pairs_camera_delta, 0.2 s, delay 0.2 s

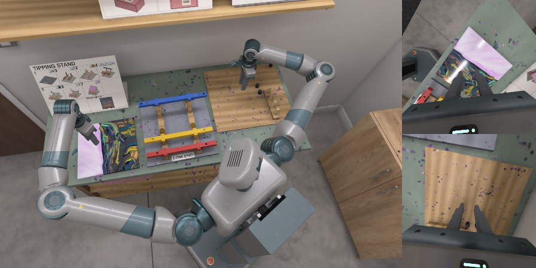R 229 -270 1382, -2 47 88, -20 -87 45, 32. L -501 28 1154, -1 46 89, -86 -46 23, 36. Base. Camera 1228, 1 -46 -89

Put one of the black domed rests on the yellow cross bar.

R: position x=+100 y=-5 z=+59 rotation rx=+0.1 ry=+0.3 rz=-0.1 | L: position x=+0 y=+0 z=+0
